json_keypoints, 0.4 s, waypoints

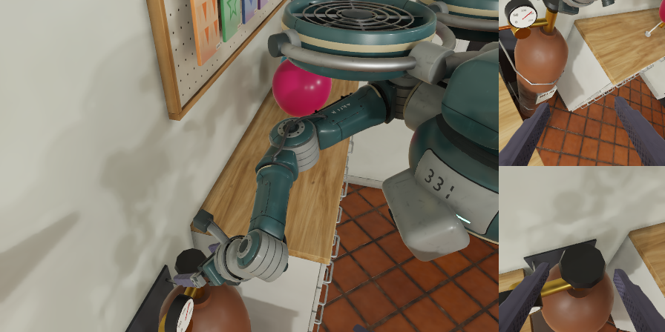R 466 -211 1288, 27 -64 -72, -92 -38 0, 80. L 367 79 1376, -14 -69 -71, -87 -26 43, 80. Camera 546 186 1851, -34 -69 -63, -89 46 -2
{"right": {"points": [433.6, -134.6, 1374.7, 511.9, -192.2, 1288.3, 419.6, -230.7, 1288.2]}, "left": {"points": [383.8, 162.0, 1461.2, 323.2, 66.3, 1397.4, 410.0, 92.0, 1354.9]}}

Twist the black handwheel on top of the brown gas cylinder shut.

{"right": {"points": [411.6, -82.5, 1433.4, 489.5, -140.3, 1346.9, 397.1, -178.5, 1347.0]}}
